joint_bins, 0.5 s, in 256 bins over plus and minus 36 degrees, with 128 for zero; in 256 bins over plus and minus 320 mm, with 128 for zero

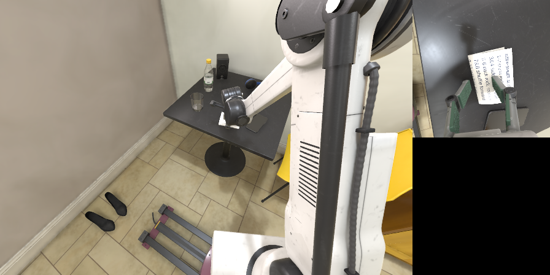R joints -14 37 147 -9 72 -62, 696 131 765, 34 -7 -94, 92 -19 35, 45. Torso joints 213. Base. Head 5 50. Camera 57 207 1385, 64 6 -77, 9 -100 0

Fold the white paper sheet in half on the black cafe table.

135 129 102 149 166 117 63 128 128 128 128 128 128
